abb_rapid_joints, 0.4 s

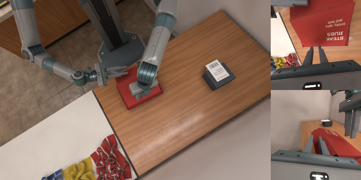R joints 25 35 -45 95 -70 43 -65, 570 -32 133, 18 95 -27, 96 -22 -16, 24. L joints 73 8 -85 54 84 -68 44, 752 -24 126, 5 -28 -96, -1 96 -28, 22. Torso joints 839. Base. Camera 957 -9 922, -30 -3 -95, 41 90 -16
T_ROB_R: MoveAbsJ [25.1,35.5,-45.4,94.7,-70.1,42.7,-64.9], vmax, fine, tool0;
T_ROB_R: g_MoveTo 24.0;
T_ROB_L: MoveAbsJ [72.9,8.1,-84.7,54.0,84.2,-68.5,44.5], vmax, fine, tool0;
T_ROB_L: g_MoveTo 22.2;
Set_torso [838.7];
Set_base [0.0,0.0,0.0];

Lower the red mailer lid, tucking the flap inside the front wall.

T_ROB_R: MoveAbsJ [27.0,36.4,-45.9,96.6,-70.9,42.4,-61.3], vmax, fine, tool0;
T_ROB_R: g_MoveTo 24.2;
T_ROB_L: MoveAbsJ [68.4,2.0,-82.6,37.7,84.2,-62.6,32.4], vmax, fine, tool0;
T_ROB_L: g_MoveTo 21.8;
